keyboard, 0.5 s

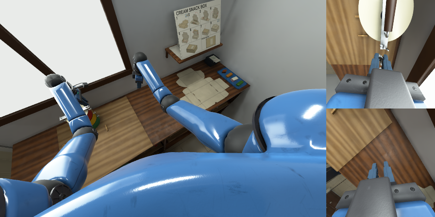R -177 615 548, -21 98 0, -6 -1 100, 20. L -528 626 397, 2 100 7, -41 -5 91, 13. Base. Camera 893, 0 87 49, 100 0 0

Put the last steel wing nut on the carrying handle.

L> a47 f9 s58 i2 q40 j1 x13
